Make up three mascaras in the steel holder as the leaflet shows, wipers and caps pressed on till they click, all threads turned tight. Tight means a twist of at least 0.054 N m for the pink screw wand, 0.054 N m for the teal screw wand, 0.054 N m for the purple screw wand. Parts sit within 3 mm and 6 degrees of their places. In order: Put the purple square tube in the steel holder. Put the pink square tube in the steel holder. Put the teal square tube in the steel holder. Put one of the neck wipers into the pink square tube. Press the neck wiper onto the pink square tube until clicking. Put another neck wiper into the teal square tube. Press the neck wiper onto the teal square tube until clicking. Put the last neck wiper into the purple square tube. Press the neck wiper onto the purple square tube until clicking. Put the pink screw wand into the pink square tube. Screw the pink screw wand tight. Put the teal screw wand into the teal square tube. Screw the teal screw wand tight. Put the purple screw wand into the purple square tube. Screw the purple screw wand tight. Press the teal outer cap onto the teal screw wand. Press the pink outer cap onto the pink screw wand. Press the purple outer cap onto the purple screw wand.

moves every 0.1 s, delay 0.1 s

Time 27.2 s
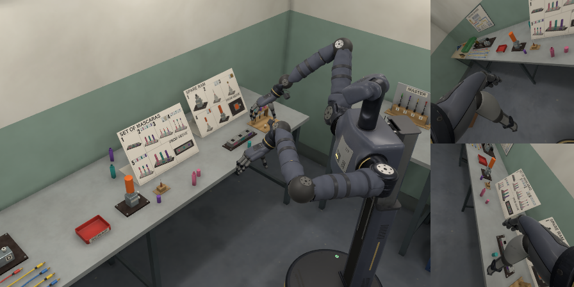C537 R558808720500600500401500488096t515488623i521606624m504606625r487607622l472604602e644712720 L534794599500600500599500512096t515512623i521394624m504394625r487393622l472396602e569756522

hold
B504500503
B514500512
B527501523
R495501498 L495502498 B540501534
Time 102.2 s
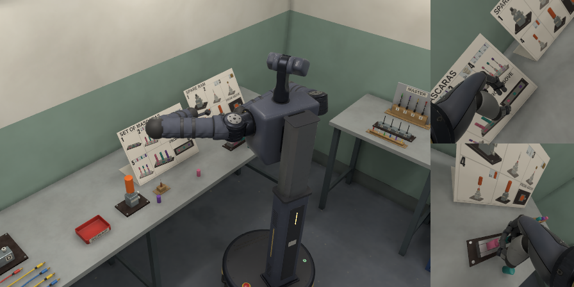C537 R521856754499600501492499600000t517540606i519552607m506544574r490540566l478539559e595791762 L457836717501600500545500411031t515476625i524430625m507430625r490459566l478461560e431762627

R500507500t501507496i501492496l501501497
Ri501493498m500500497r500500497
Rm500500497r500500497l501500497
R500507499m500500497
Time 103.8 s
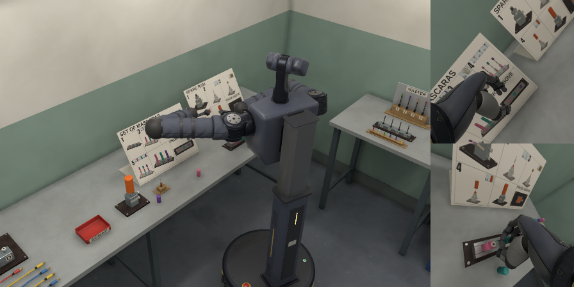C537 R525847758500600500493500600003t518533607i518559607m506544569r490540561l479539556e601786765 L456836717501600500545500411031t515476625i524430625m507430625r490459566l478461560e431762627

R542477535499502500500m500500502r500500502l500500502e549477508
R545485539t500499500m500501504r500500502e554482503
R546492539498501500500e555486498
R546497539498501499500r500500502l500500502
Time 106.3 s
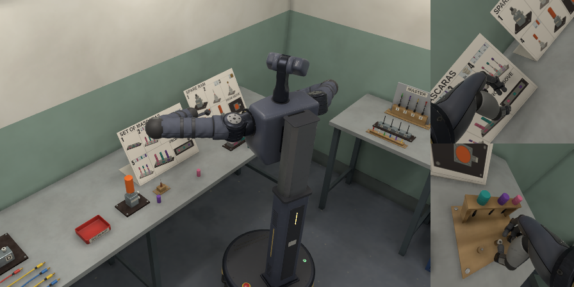C537 R580873805500600495500505600010t518529607i517565608m506544574r490540566l479539560e648786758 L456836718501600500545500411031t515476625i524430625m507430625r490459566l478461560e431762627

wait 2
Rt500505500i501495500
hold
Ri501495500
Ri500495500
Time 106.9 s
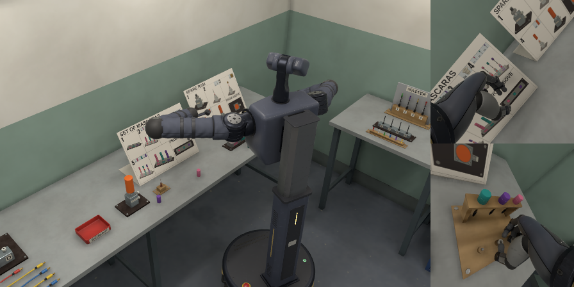C537 R581873805500600495500505600005t518532607i518561608m506544574r490540566l479539560e648786758 L456836717501600500545500411031t515476625i524430625m507430625r490459566l478461560e431762627

Rt500497500i500495500
Ri500495500
Ri501495500
Rt500500499i500499499
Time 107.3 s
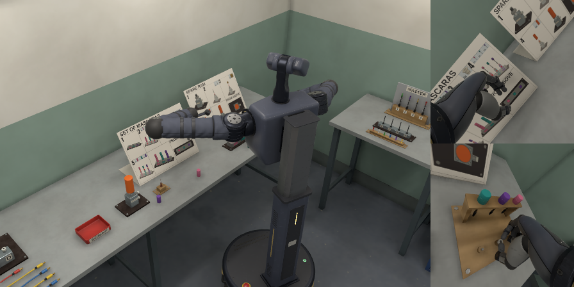C537 R581873805500600496500504600004t517531607i519555608m507544574r490540566l479539560e648786758 L456836718501600500545500411031t515476625i524430625m507430625r490459566l478461560e431762627

Rt500504498i500498498m500500498r500500499l500500499
Ri500498498m500500497r500500497l500500497
hold
Rm500500497r500500497
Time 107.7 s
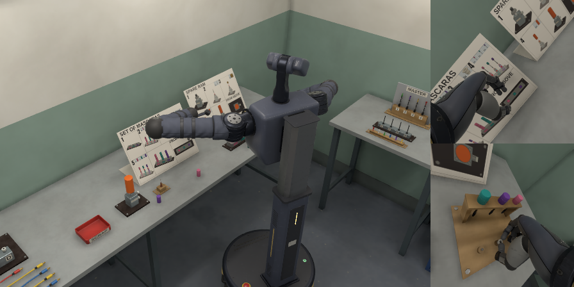C537 R581873805500600496500504600002t517532606i519555608m507544573r490540565l479539559e648786758 L456836717501600500545500411031t515476625i524430625m507430625r490459566l478461560e431762627

R500499500m500500497r500500497l500500498
R500495500m500500497l500501498
R499486499500500499500
R497474498500500498500m500500497r500501498l500501498
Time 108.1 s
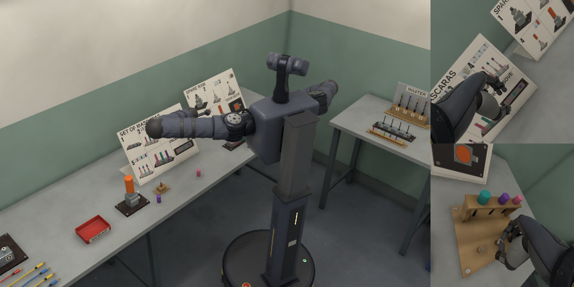C537 R581872805501600495500505600002t517533606i519556608m507544569r490540561l478540555e649785758 L456836718501600500545500411031t515476625i524430625m507430625r490459566l478461560e431762627

R491464494500500497500
R483459488500500495500e493483507
R475460481500500493500e483484511
R469464476500500493500e474488513
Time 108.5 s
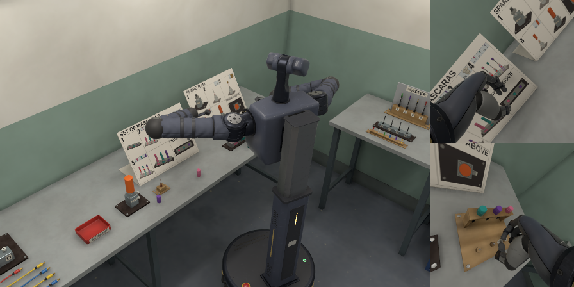C537 R577859803505600496501504600002t518533606i519556608m507544567r490541559l478541554e648781759 L457836717501600500545500411031t515476625i524430625m507430625r490459566l478461560e431762627

R464472473499500493500e466492514
R460481470499499493500e458496514
R458490468499499493500e450499513
R457496467500500493500
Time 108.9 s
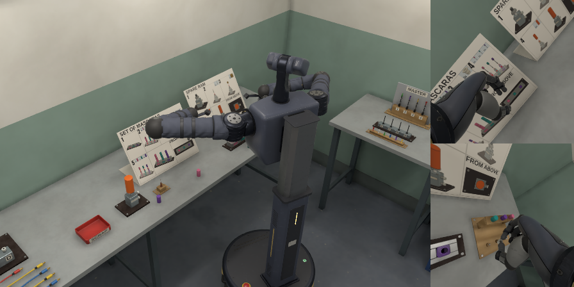C537 R561846790516599496500504600002t518533606i519556608m507544566r490541559l478541554e630777766 L456836717501600500545500411031t515476625i524430625m507430625r490459566l478461560e431763627

R457499467500500493500
R457500467499500493500
R458503467499500493500
R461506469500499493500e445508493
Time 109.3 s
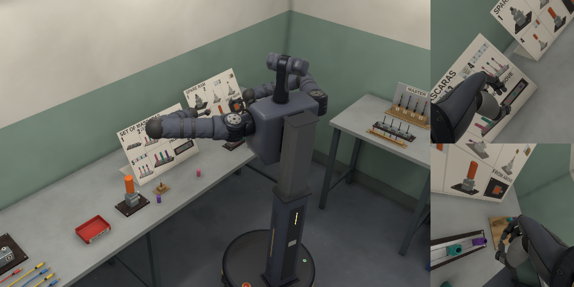C537 R543845775526597495501505600002t518533606i519556608m507544566r490541559l478541554e606781766 L456836717501600500545500411031t515476625i524430625m507430625r490459566l478461560e431763627

R469513476500499495500e455508491
R482520486500500497500
R493519494
R499510499
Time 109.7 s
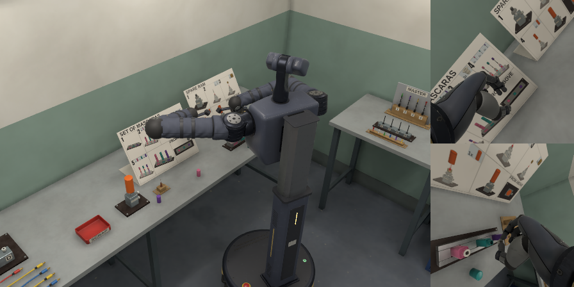C537 R533852766533594496501504600002t518533606i519556608m507544566r490541559l478541554e593785763 L456836717501600500545500411031t515476625i524430625m507430625r490459566l478461560e431762627

hold
hold
hold
R500500499501500505500
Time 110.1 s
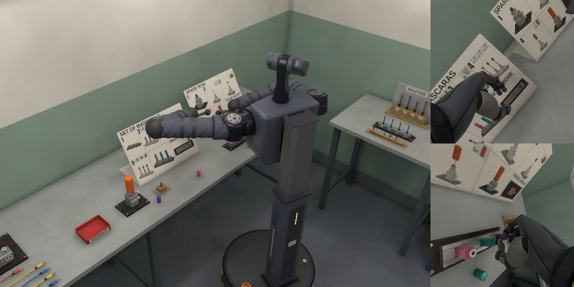C537 R533853766532595496501504600002t518533606i519556608m507544566r490541559l478541554e593785763 L456836718501600500545500411031t515476625i524430625m507430625r490459566l478461560e431762627

R501501499502501509500
R501502499502501507500
R500502500
hold
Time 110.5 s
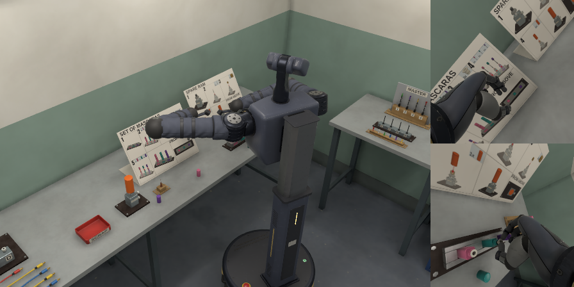C537 R532853766524597497501503600002t518533606i519556608m507544566r490541559l478541554e596786764 L456836718501600500545500411031t515476625i524430625m507430625r490459566l478461560e431762627

R498501500
R498501500t500501499i501496497
R499501500500500501500
R501502500500500507500
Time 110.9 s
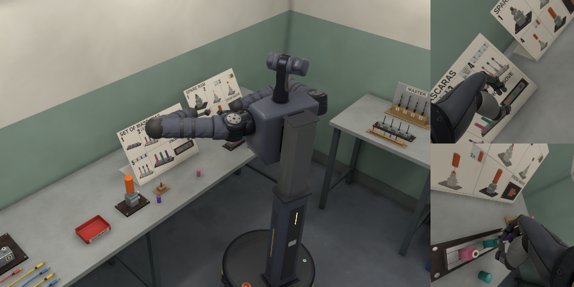C537 R532854766524597498501502600002t518533606i519556608m507544566r490541559l478541554e596786763 L456836717501600500545500411031t515476625i524430625m507430625r490459566l478461560e431762627

R503502500500500513500
R505502500500500516500
R505502500500500517500
R504502500500500515500e525503501
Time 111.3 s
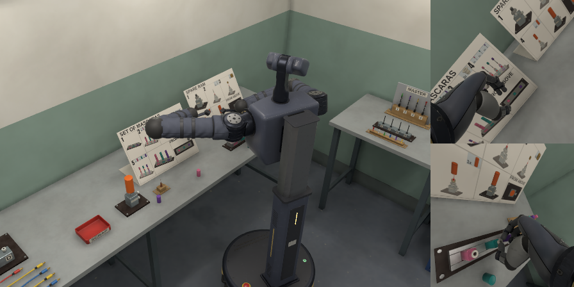C537 R532854766509600498501502600002t517533606i519556607m507544566r490541559l478541554e603788764 L456836717501600500545500411031t515476625i524430625m507430625r490459566l478461560e431762627

R503503499500500512500
R501503499
R500503500500500502500
hold
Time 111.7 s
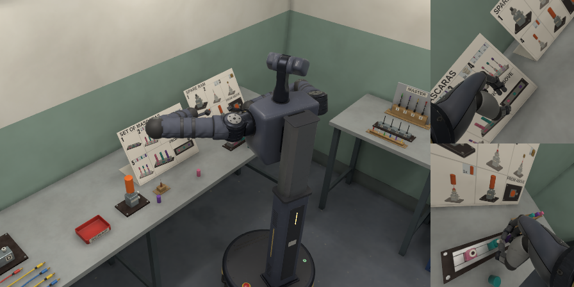C537 R532855766492600498500502600002t518533606i519556607m507544566r490541559l478541554e612789765 L457836717501600500545500411031t515476625i524430625m507430625r490459566l478461560e431762627

hold
hold
R500500500
hold
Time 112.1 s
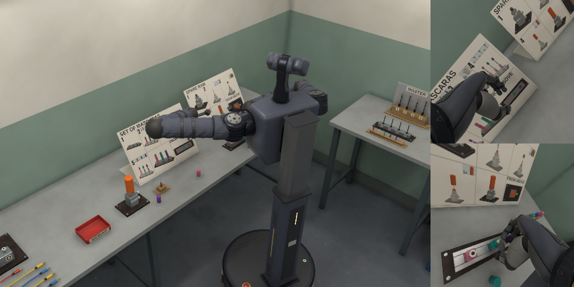C537 R532855766491600498500502600002t518533606i519556607m507544566r490541559l478541554e612789765 L456836717501600500545500411031t515476625i524430625m507430625r490459566l478461560e431762627

hold
hold
R500500500
hold
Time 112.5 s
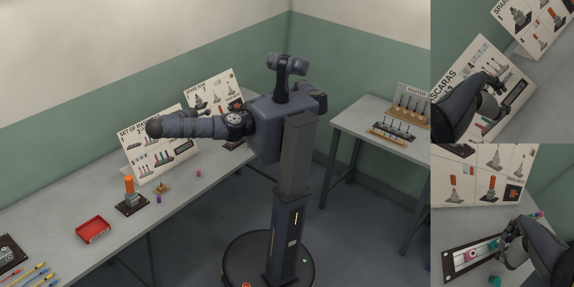C537 R532855766491600498500502600002t518533606i519556607m507544566r490541559l478541554e612789765 L456836717501600500545500411031t515476625i524430625m507430625r490459566l478461560e431762627

hold
hold
Ri501497499
Rt500501500i500499500
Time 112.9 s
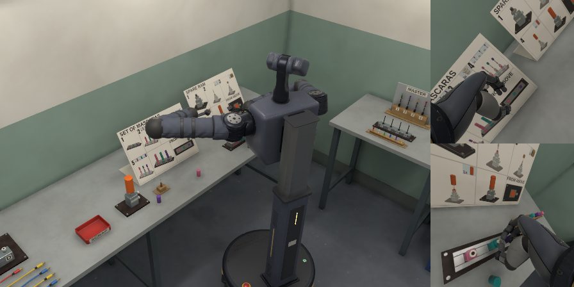C537 R532855766492600498500502600002t518533606i519556607m507544566r490541559l478541554e612789765 L456836717501600500545500411031t515476625i524430625m507430625r490459566l478461560e431762627

Rt500499500i500501500
Rt500497501i499502500
Rt500495500i500504500
Rt500497500i499506500m500500501r500500501l500500501
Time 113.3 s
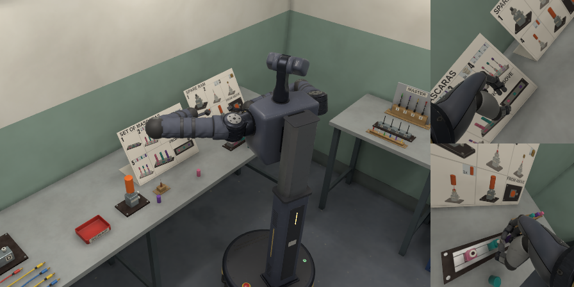C537 R532855766492600498500502600006t518530607i518558608m507544566r490541559l478541554e612789765 L456836717501600500545500411031t515476625i524430625m507430625r490459566l478461560e431762627

Rt500500499i499505500m500500504r500499503l500499502
Rm500500506r500499505l500499504
Ri500502500
Rt500501500i500501500m500500504r499500503l501499503
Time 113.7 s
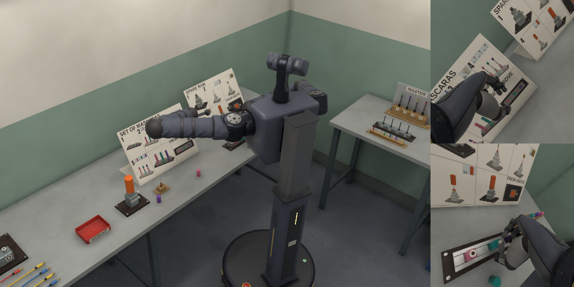C537 R532855766492600498500502600008t518530606i518563608m507544571r491540563l478540557e612789765 L456836717501600500545500411031t515476625i524430625m507430625r490459566l478461560e431762627

Rr500500502l501500502
R499500500501500498500r500500502
R499500500501500495500l500500501
R499499499501500494500
